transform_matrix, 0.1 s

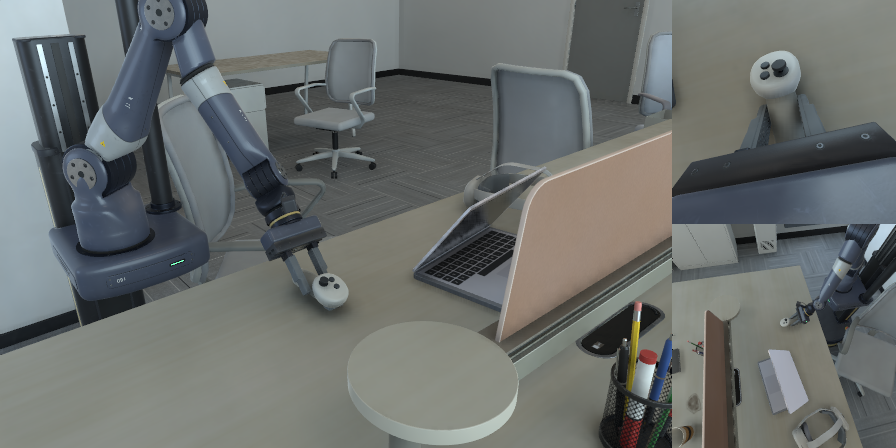R 495 230 781, 67 0 -74, 1 -100 1, 37. Camera 1210 -247 1268, -74 55 -39, 61 79 -4
matrix: 0.742 0.012 0.671 0.495 0.013 -1.000 0.004 0.230 0.671 0.006 -0.742 0.781; gripper: 0.037

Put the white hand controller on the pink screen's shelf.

matrix: 0.737 0.003 0.676 0.499 0.004 -1.000 0.000 0.228 0.676 0.002 -0.737 0.815; gripper: 0.000
